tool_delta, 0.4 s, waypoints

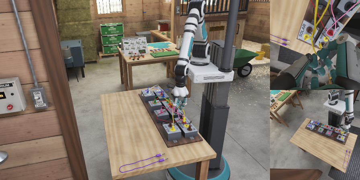R 254 670 1152, -1 100 -1, 97 1 -24, 21, tips 0 28 99, 26 -8 109, 8 10 147, -9 10 148, -26 -8 108. Base. Camera 891, -2 42 91, 100 5 0

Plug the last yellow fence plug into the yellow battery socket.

R500500497499501499498t500500501i500500500m498500499r502499500l500500500 B500500500
